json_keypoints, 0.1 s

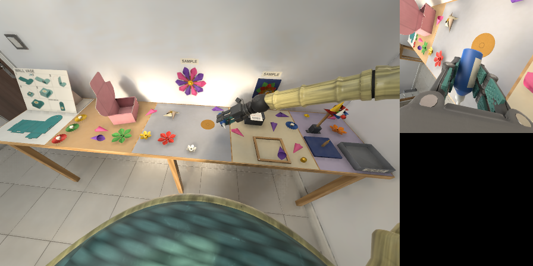R 720 37 913, 6 73 -68, 24 -68 -70, 36. Base. Camera 126 19 1448, 65 16 -75, 25 -97 0
{"arm": {"points": [712.9, -50.7, 995.0, 713.5, 55.4, 932.5, 726.6, 17.8, 893.6]}, "base": [0.0, 0.0, 0.000]}

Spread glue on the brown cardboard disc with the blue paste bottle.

{"arm": {"points": [714.8, -30.4, 984.4, 726.8, 73.7, 920.6, 750.7, 39.9, 890.5]}}
